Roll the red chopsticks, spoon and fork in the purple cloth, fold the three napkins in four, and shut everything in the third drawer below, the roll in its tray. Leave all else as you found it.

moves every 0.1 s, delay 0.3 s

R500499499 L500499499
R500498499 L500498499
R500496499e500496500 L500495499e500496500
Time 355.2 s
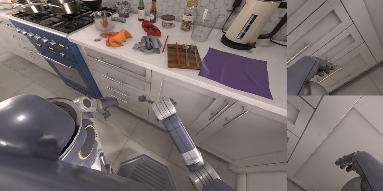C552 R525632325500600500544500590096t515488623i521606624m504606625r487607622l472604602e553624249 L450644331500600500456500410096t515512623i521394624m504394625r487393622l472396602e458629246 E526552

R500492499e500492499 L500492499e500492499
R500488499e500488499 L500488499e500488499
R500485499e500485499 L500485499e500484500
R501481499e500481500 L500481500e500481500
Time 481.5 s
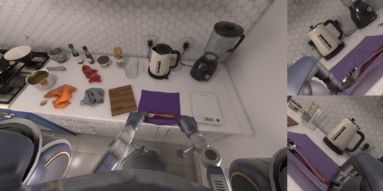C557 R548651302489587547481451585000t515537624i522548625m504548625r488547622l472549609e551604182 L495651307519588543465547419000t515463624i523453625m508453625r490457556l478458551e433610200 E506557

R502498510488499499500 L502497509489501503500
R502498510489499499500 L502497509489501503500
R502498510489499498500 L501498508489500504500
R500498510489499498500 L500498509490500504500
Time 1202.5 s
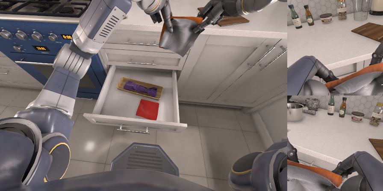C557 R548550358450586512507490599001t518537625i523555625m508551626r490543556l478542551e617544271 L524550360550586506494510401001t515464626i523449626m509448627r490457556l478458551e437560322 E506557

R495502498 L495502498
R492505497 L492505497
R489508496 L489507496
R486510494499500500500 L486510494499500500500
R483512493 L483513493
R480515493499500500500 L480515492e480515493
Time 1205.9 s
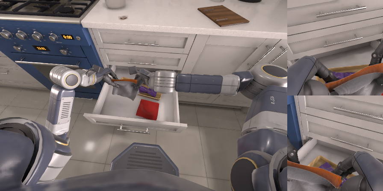C557 R487609335450587504506498600001t518537625i523555625m508551626r490543556l478542551e589564301 L463610337550586498493502400000t515464626i523449626m509448627r490457556l478458551e410619259 E506557

R489523490e488515502 L488524490
R492524490 L491525490
R494524489 L494524490e549511490
R496523490 L496522490e556508497
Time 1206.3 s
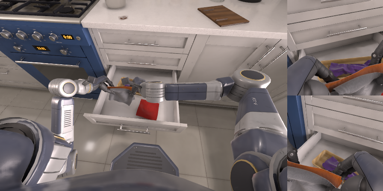C557 R481620332450587504506499600001t518537625i523555625m508551626r490543556l478542551e583571304 L456620334551586497494501400000t515464626i523449626m509448627r490457556l478458551e421625248 E506557

R498521491 L498521490
R499517492 L498517491
R499513493499500501500 L499513493e527498501
R499509494 L500510495
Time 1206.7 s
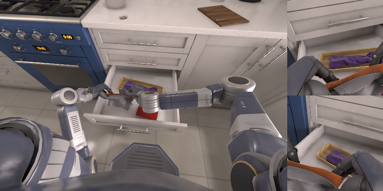C557 R477631327451587504506499600001t518537625i523555625m508551626r490543556l478542551e579580303 L453632329551586498494501400000t515464626i523449626m509448627r490457556l478458551e449629243 E506557

R500505497 L501506496
R500502498
L500500499
hold
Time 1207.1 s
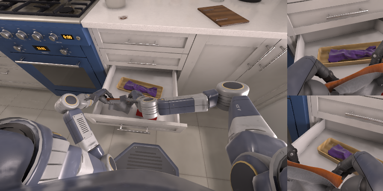C557 R477637325450586503506500600001t518537625i523555625m508551626r490543556l478542551e578583302 L453637327550586497494501400000t515464626i523449626m509448627r490457556l478458551e458628244 E506557

hold
hold
hold
R501500500
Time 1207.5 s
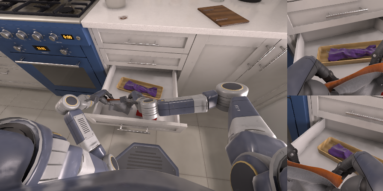C557 R477637325450586503506500600001t518537625i523555625m508551626r490543556l478542551e578583301 L453638327550586497494501400000t515464626i523449626m509448627r490457556l478458551e459628244 E506557

hold
L501499499
R501500499
hold
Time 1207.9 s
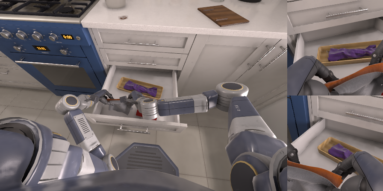C557 R477637325450586503506500600001t518537625i523555625m508551626r490543556l478542551e578583301 L453638327550586497494501400000t515464626i523449626m509448627r490457556l478458551e459628244 E506557

hold
hold
hold
R500501499e498497502 L500501499
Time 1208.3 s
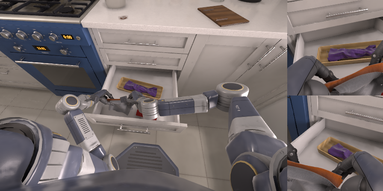C557 R477638325450586503506500600001t518537625i523555625m508551626r490543556l478542551e579583301 L453638327550586497494501400000t515464626i523449626m509448627r490457556l478458551e459628244 E506557

R500502498e498499501 L500503498
R500505497e499503499 L500506497e502499497
R501508497e499505498 L501509497499501501500e502499496
R501511499 L501510499e503499497
R501512502500501499500 L500511501e502499498
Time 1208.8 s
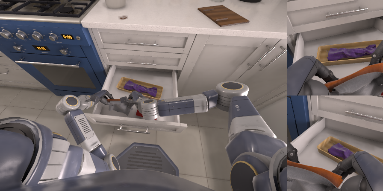C557 R477638324450586503506500600001t518537625i523555625m508551626r490543556l478542551e578583301 L453639326550586497494501400000t515464626i523449626m509448627r490457556l478458551e461628244 E506557

R500512505 L500512504e496501497
R500512507500500500500 L500512507499499500500
R501511508 L500511508
R502511509499500500500 L501511509
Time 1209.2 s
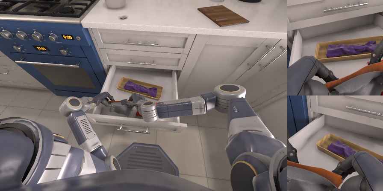C557 R477643325451587503507500600001t518537625i523555625m508551626r490543556l478542551e578585301 L453644326550587496493500400000t515464626i523449626m509448627r490457556l478458551e462628242 E506557

R501511510 L501511510500500500500
R501510510 L501511510
R501510510 L501510510499500500500
R501510511499500500500e498499501 L501509510
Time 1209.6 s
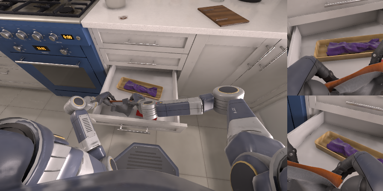C557 R478649329451587502507501600001t518537625i523555625m508551626r490543556l478542551e577587300 L453649331550587495493498400000t515464626i523449626m509448627r490457556l478458551e457629242 E506557

R501509511e497498502 L500509511
R501509511e498499501 L500510511
R501510511e497501501 L501510511500500500500
R501509511499500501500 L501509510
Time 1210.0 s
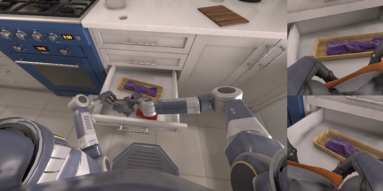C557 R478653334451587501507502600001t518537625i523555625m508551626r490543556l478542551e577588300 L454654335550587494493497400000t515464626i523449626m509448627r490457556l478458551e452629243 E506557

R501509511 L501509511499500500500
R501509511 L501509511
R501509511 L501509511
R501508511499500500500 L501509511500500500500
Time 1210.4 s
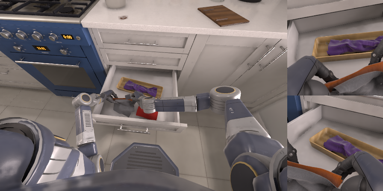C557 R478658339450587500507503600001t518537625i523555625m508551626r490543556l478542551e576588300 L454658340550586494493497400000t515464626i523449626m509448627r490457556l478458551e445629244 E506557

R502507510 L501508510499500501500
R501506508 L500506508
R501505505 L500504506
R501503503e496497503 L501502503
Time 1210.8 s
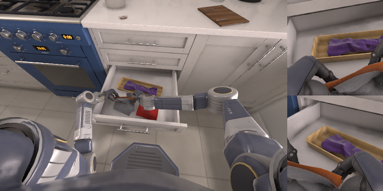C557 R478662344450587499506504600001t518537625i523555625m508551626r490543556l478542551e574589300 L454662345550586492493495400000t515464626i523449626m509448627r490457556l478458551e437629247 E506557

Re497496503
hold
R500499500 L500500499
hold
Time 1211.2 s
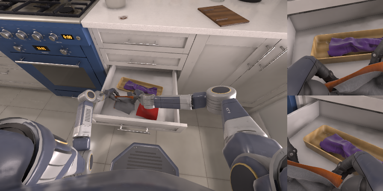C557 R479664346450587499507505600001t518537625i523555625m508551626r490543556l478542551e573588301 L454664347549587492493495400000t515464626i523449626m509448627r490457556l478458551e433628249 E506557

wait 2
Rt500522492i499491497m497489494r500500501 Lt502474490i498513495m496511494
R501500500t499513495i500496498m498495496r501498503l500499501 L500499500t501483494i499507497m497506496r500502503l501501503
R501500501499500500500t498501498i501502500m499505498r500498505l501498504 L500499501t500498498i500495500m498496498r500501505l501502507
R501500501t498499499m500507499r500498508l501498505 L501500502500499500500t501497498i499495500m500498498r500502506l500502505
R500500502t497494500i500507501m500511500 L501500502t501504498i500486499m499491499
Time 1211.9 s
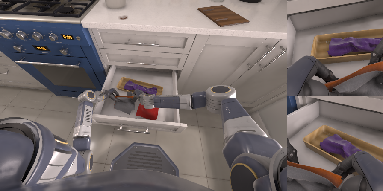C557 R479664346450587499507504600001t518537625i523555625m507551626r490543556l478542551e572588301 L454664347549587492493495400001t515464626i524449626m508447627r490457556l478458551e433628249 E506557

R500500502t498493501r500500504 L500500502t501500499i501490498m500496500r500500502l500500502
R500500502t499494500i500505500r500500502l500500502 L500499502500500499500t500506499i500488497m500492500r500500502
R500500502i500503500m500503500 L500499502t500504501i500495500m500497501r500500502
R500499502l500500502 L500499503t500505500i500497501m500496500r500500502l500500501
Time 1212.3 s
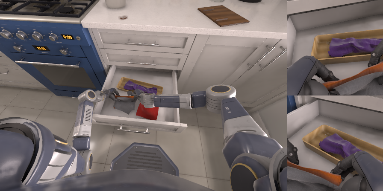C557 R479664347450587499507505600012t515534624i524560625m507561625r490540564l479540556e572588302 L454664349549587492494495400008t515465624i523443626m506441625r490460562l478461557e432628250 E506557

R501498503t500498500i500503500m500502500 L501498503t500504501i500499501m500497500r500500502
R501498503 L501498503t500503500
R500498503t500498500m500501500l500499501 L500498503i500499500m500498500
R500497503 L500497503
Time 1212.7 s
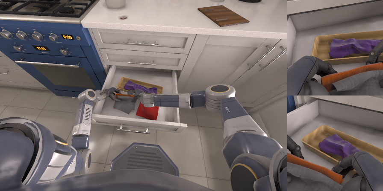C557 R479664348450587499507505600020t515530624i524564625m507565625r490540566l478540558e571587302 L454664350550586492494494400019t515469624i523435625m506436625r490459565l478460559e431628251 E506557

R501496503 L500496503t500501500
R501495504 L501495503
R501494504t501499500i500501500m500501500 L501494504501500500500i500499500
R501493504 L500493505
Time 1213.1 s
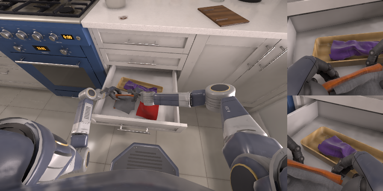C557 R479664350450587499506505600024t514528624i524566625m507566625r490540566l478539559e571586302 L454664351550586492494494400024t515472624i524434625m506434625r490460566l478460559e429627252 E506557

R502493504501500500500 L499493505t500501500m500499500
R502493505 L500493504501500500500
R501493505t500499500m500501500 L500492504i500499500
R501492504501500500500 L500492504
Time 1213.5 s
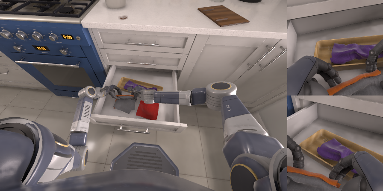C557 R479661352450587499507505600025t515527624i524567625m507567625r490540566l478539560e571585303 L455661353550586493494495400025t515473624i524433625m506433625r490460566l478460559e427626254 E506557

R501491504i500501500 L500492504501500500500t500501500i500499500m500499500
R502490504501500500500 L499490504e492497504
R503489503501500500500t500499500i500502500m500501500 L498488504501500500500t500502500i500499500m500499500e491497504
R504488503502500500500i500501500 L498487503501500500500m500499500e493497504
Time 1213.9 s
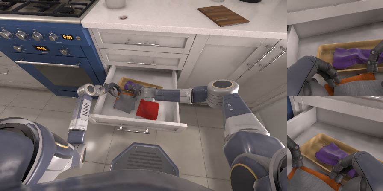C557 R480659354450587500507504600026t515526624i524567625m507568625r490540566l478539560e572583304 L454659356550586493494496400026t515474624i524432625m506432625r490460566l478460559e425625256 E506557

R504487503t500498500i500502500m500502500 L498487502502500500500t501502500i500498500m500498500e495498503
R503486502501500500500e503489503 L497486502
R503486501501500500500t500497500i500503500m500503500e505489502 L497486502501500500500t500503500i500497500m500497500
R504486500501500500500e505491501 L497486501501500500500t500502500
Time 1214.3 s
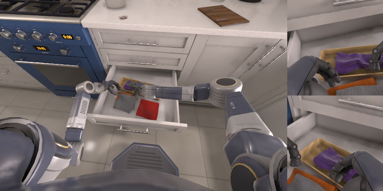C557 R481654356450587501507502600028t515525624i524569625m507569625r490540566l478539560e573580304 L454654357550586494494497400029t514475624i524431625m506431625r490460566l478460559e422624258 E506557

R505485498501500500500t500496500i500503500m500503500e508491500 L496486499501500500500t500503500i500497500m500497500
R506485497e508490500 L495485497
R506485495i500502500m500502500 L495484496t500503500i500498500m500498500
R505485495 L495485496t500502500
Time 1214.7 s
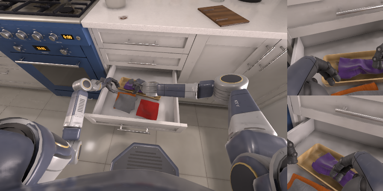C557 R482648357450587502506501600034t515523624i524572625m507571625r490540566l478539560e575576305 L452648359550587496494499400034t515478624i524428625m507428625r490460566l478460559e420623259 E506557

R505487496 L495487497t500501500
R504490497 L496489497
R502493497 L498493498
L499496498
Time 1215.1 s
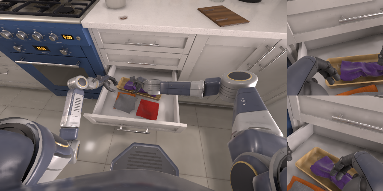C557 R484642355450587503507500600039t515520624i524574625m507574625r490540566l478539560e579572305 L450642357550586497494500400040t515480624i524426625m507426625r490460566l478460559e418623259 E506557

L500498499
hold
hold
R501500499501498500500 L501499498t500499500i500501500m500501500
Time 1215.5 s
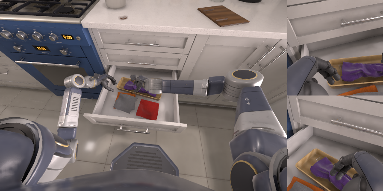C557 R485639354450587503507500600039t515520624i524574625m507574625r490540566l478539560e581571305 L449639357550587497494500400040t515481624i524426625m507426625r490460566l478460559e417622259 E506557

R501500497501496500500t500501500i500499500m499499500 L500499497i500501500
R501501495502494500500 L499498496t501494499i500502499m500503499r500500499l501500500
R500502493503491500500m500499500e505496499 L498497494t500498500i500502500m500502500r500501500
R500503491504488500500t500504500i500498500m500497500r500500499l501500499e505495499 L498497492t500495500i500502500m500503500r500500499
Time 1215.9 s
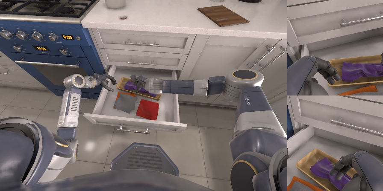C557 R486639354450587503505500600039t515520624i524574625m507574625r490540566l478539560e581571304 L449639356550586497494500400039t515480624i524426625m507426625r490460566l478460559e417622259 E506557

R501503491505486500500t500499500i500499500m500499500r500501500l501500500 L497496491t500500501m500501501r500500501
R501503490506485499500t500504500i500497500m500497500r500500499 L497496491t500496500i500501500m500502500r500499500
R501503489505485499500t500500501i500499500m500500499r500500501 L497496490t500501500i500499500m499500500r500500501
R501503490505485500500m500501500 L497496490i500501500m500501500
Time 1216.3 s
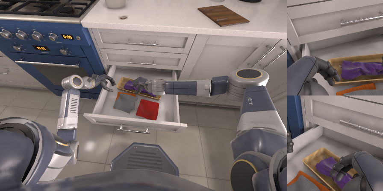C557 R486640351450587499490495599035t515522624i524572625m506572625r490540565l479539559e583569304 L448638354550586497494500400032t515476624i524429625m507429625r490460565l479460559e418623258 E506557

R500504490505485500500t500499500m500501500 L497496491t500501500i500502500
R500504490505484500500 L497496491t500495499i500501500m500502499r500500499
R501503490505485500500m500499500 L497496491t500499500i500502500m500501500r499500500
R501504490505485500500 L497496490t500496499m500503499r500500499
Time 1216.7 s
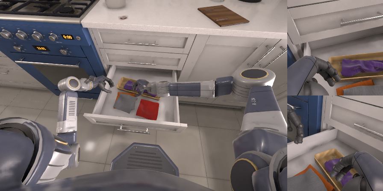C557 R486642347452587495467487594034t515523625i524571625m506572625r490540566l479539559e586568303 L446636350550587497494500400032t515476624i524429625m506430625r490460566l479460559e420624255 E506557

R499506489505485500500t500501500 L498497490500501500500t500501500i500502500m500501500r500500501
R498508490505485501500i500499500 L498498490500502500500t500496500m500502500r500500499
R498509490505485502500 L498498490500502500500t500500501i500502501r500500501
R497510489505485503500 L498498490500503500500t500496500i500502500m500502500r500500499
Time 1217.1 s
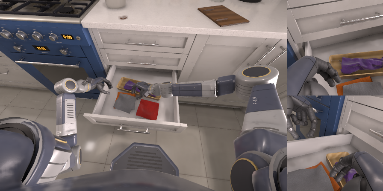C557 R486644343454588491447481582034t515522624i524571625m506571625r490540566l479539560e587565303 L445635346550587497494500400026t515473624i524431625m506432625r490460566l479460559e422625253 E506557

R497512489505485503500 L499499489500503500500t500501500r500500501
R497512489504485503500m500499500 L499499489500503500500
R496512489504485503500m501500500 L499500489500503500500t500501500m500499500
R496512489504485504500t500505499i500497499m500498499r500500499l500500499 L498500490500504500500t500495499i500502500m500501500r500500499
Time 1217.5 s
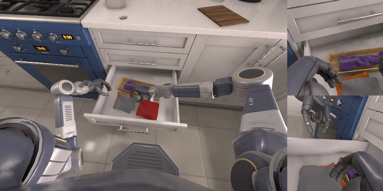C557 R484649338453587487429472564032t515523624i524570625m506571625r490540566l479539560e586569303 L444634342550587495490500401022t515471624i524434625m506434625r490460566l479460559e424626250 E506557

R497513490504485504500t499500500i499500500m500501500r500501500l500501500 L498499489500504500500t500499500r500500499
R497512490505485503500t500504500i500498500m500498500r500500499e491515500 L499499489500503500500t500496499m500502499e500500495
R497511489505486503500t501507499i500497500m500496500r500500497l500500498 L499499490500503500500t500501501m500501501
R497510490504488503500t501510498i500495499m500494499r500500497l500500497 L499499491500503500500t500496499i500502499m500502499
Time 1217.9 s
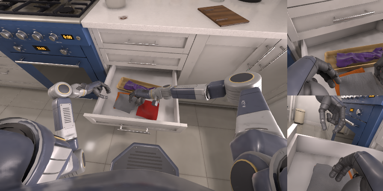C557 R483654333452586482419465547029t515526624i524569625m506570625r490540566l479539559e583573303 L443635338550587493485500401020t515470624i524435625m506435625r490460566l479460559e426626249 E506557

R497509492503489502500t500496500i500502500m500501500r500500501l500499501 L499500492t501489497i499506498m500505498r500500497l500500498
R498506495502492502500m500503501r500500502l500500502 L500500494500501500500t500502500i500499500m500499500r500500501l500500501
R499503496501495501500i500503501r500500502 L500499496r500500501
Rt500497501r500500501 L500499498500501500500t499508502m500497502l500500501
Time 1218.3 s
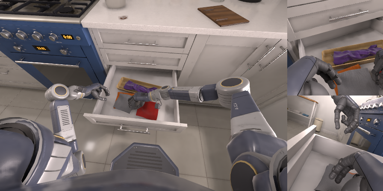C557 R481659329453585478413459528018t516533623i524565625m506565624r490540563l479539557e579579303 L442634334549586491481500402015t515467623i523437624m506437624r490460566l479460559e427627247 E506557

R500500500 Li500499501
hold
hold
hold
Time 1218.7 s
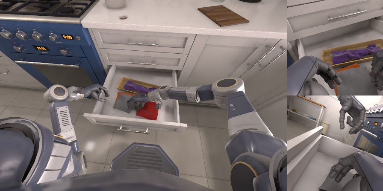C557 R481660328453585476412458521030t515524624i524569626m506569625r490540566l479539559e576580303 L442634332549587490480500402020t515470624i523436625m506435625r490460566l479461559e428627247 E506557

R500499500501500501500
R499500501502501502500t500501500
R499501504503502503500
R498502505504502504500i500499500m500499500
R498502506505502505500
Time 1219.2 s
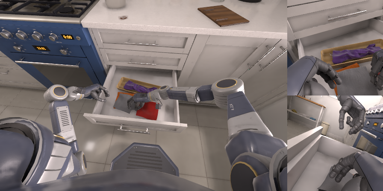C557 R481661328453585477412457521030t515524624i524569626m506569625r490540566l479539559e576581303 L442634332549586490480500402020t515471624i523436626m506435625r490460566l478461559e427627247 E506557

R498502507505502506500
R498502507505502505500
R498503505505502504500
R498503503503501503500
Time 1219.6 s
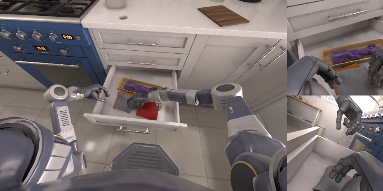C557 R480662331447583484416450521028t515525625i524568626m506568625r490540566l479539559e577585301 L442634332549586490480500402020t515471624i523436626m506435625r490460566l478461559e427627247 E506557

R498504502502501502500
R498503501
R499504500
R499503500
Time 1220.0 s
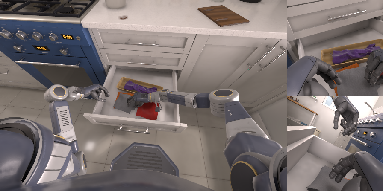C557 R478663334442581489419444520028t515525625i524568626m506568625r490540566l479539559e576590298 L442634332549586490480500402020t515471624i523436626m506435625r490460566l478461559e427627247 E506557

R499503500
R499503500
R499503500
R499502500
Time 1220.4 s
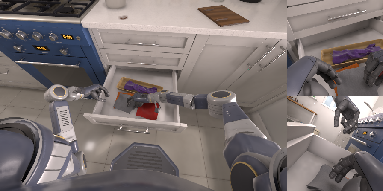C557 R478665334441580490420444520028t515525625i524568626m506568625r490540566l479539559e575592298 L442634332549586490480500402020t515471624i523436626m506435625r490460566l478461559e427627247 E506557

R499501499
hold
hold
R501500500
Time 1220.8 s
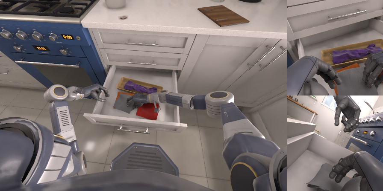C557 R477666335441580490420444520028t515525624i524568626m506568625r490540566l479539559e573593298 L442634332549586490480500402020t515471624i523436626m506435625r490460566l478461559e427627247 E506557

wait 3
R500499499
R499499499t499500500
R498500500
R498500500
R498500499499499500500
R498499499t500501500i500499500m500499500
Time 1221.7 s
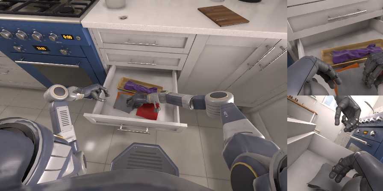C557 R477666335442581490420444520028t515525624i524568626m506568625r490540566l479539559e573593298 L442634332549586490480500402020t515471624i523436626m506435625r490460566l478461559e427627247 E506557

R498499500
R498499500
Ri500499500
R498498499t500501500m500499500
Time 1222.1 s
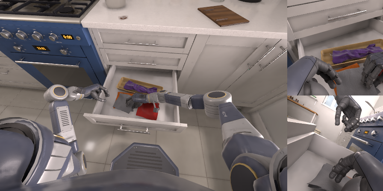C557 R476666334442580489419444520027t515526624i524568626m506568625r490540566l479539559e572593298 L442634332549586490480500402020t515471624i523436626m506435625r490460566l478461559e427627247 E506557

Rt501505499i500497499m500497499r500500499l500500499
R499498500t500501500i500499500m500499500r499500500l501500500
R499498500t500505499i500497499m500498499r500500499
R498498499t500499500i500500501m500500501r500500501l500500501
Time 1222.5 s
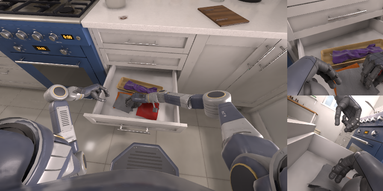C557 R475666335442580489419444520025t515527624i524567625m506567625r490540566l479539559e571593299 L442634332549586490480500402020t515471624i523436626m506435625r490460566l478461559e427627247 E506557

hold
R499499499i500501500m500501500
hold
hold
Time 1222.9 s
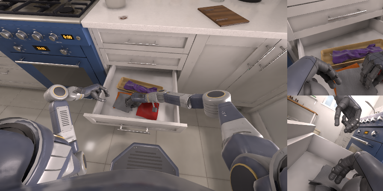C557 R474665335442580489419444520020t515530624i524565625m506565625r490540566l479539560e571593299 L442634332549586490480500402020t515471624i523436626m506435625r490460566l478461559e427627247 E506557

hold
Ri500501500
Rt500504500i500499500m500498500r500500499l501500499
R500499499t500501500m500499500l501500500
Rt500505499i500498500m500498500l500500499
Rt500500501l500499500
R500498500t500504500m500498500l500500499
